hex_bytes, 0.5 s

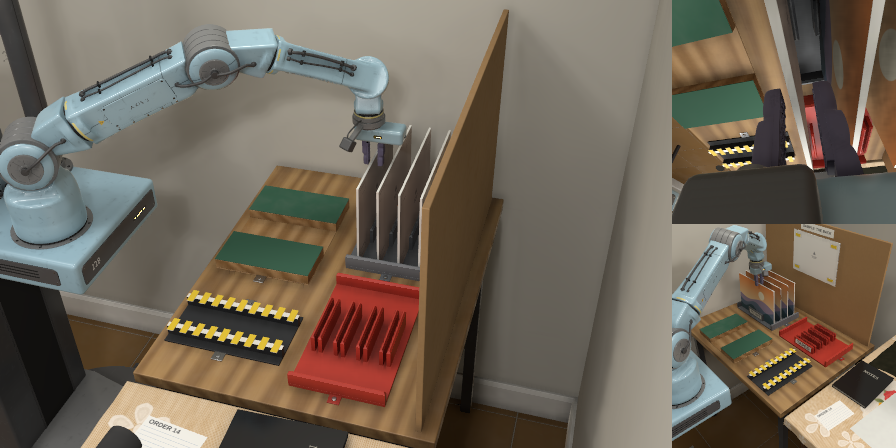R 37 967 1527, 0 100 0, 95 0 -31, 20. Base. Camera 1181, -2 60 80, 100 4 0

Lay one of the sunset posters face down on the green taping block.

7FC80A8A3800800800FFF800800800
